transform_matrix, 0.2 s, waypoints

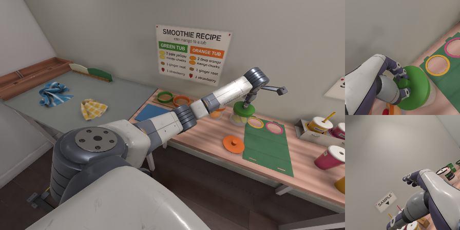R 460 -388 355, 71 70 -2, 66 -66 36, 96, tips 15 -12 123, 21 106 124, 4 106 125, -13 107 122, -28 104 102. L 748 197 142, 1 -1 -100, -97 -25 0, 17, tips 15 -30 124, 23 -61 126, 7 -62 125, -10 -43 56, -22 -41 51. Base. Head 48 45. Camera 104 61 599, 47 53 -71, 75 -67 0
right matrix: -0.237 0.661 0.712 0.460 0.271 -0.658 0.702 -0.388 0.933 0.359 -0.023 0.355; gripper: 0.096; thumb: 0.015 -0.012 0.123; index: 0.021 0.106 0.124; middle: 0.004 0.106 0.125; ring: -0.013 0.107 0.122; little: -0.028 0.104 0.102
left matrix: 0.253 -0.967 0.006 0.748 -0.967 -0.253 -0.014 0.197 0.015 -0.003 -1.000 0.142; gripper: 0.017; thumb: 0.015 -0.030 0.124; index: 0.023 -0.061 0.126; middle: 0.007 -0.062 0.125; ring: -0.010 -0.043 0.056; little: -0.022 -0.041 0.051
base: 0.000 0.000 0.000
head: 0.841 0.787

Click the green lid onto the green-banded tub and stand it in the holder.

right matrix: -0.237 0.661 0.712 0.460 0.270 -0.659 0.702 -0.389 0.933 0.359 -0.023 0.355
left matrix: 0.253 -0.967 0.005 0.748 -0.967 -0.253 -0.014 0.197 0.014 -0.002 -1.000 0.157; gripper: 0.002; thumb: 0.018 -0.050 0.117; index: 0.021 -0.048 0.122; middle: 0.006 -0.053 0.121; ring: -0.011 -0.043 0.056; little: -0.021 -0.041 0.051
